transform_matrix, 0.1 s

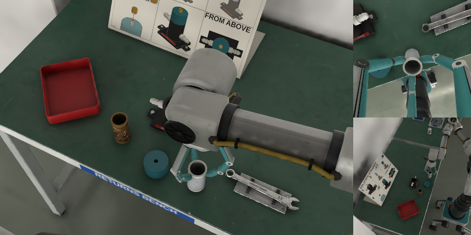R 402 -116 85, 0 0 -100, -78 -62 0, 32, tips 0 -21 199, 20 12 199, -20 12 199. Base. Camera 39 -253 845, 50 26 -83, 45 -89 0
matrix: 0.623 -0.782 0.000 0.402 -0.782 -0.623 0.003 -0.116 -0.002 -0.002 -1.000 0.085; gripper: 0.032; thumb: 0.000 -0.021 0.199; index: 0.020 0.012 0.199; middle: -0.020 0.012 0.199
base: 0.000 0.000 0.000

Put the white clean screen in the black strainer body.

matrix: 0.623 -0.782 0.000 0.410 -0.782 -0.623 0.002 -0.109 -0.001 -0.001 -1.000 0.133; gripper: 0.018; thumb: 0.000 -0.010 0.195; index: 0.002 0.001 0.193; middle: -0.003 0.002 0.194
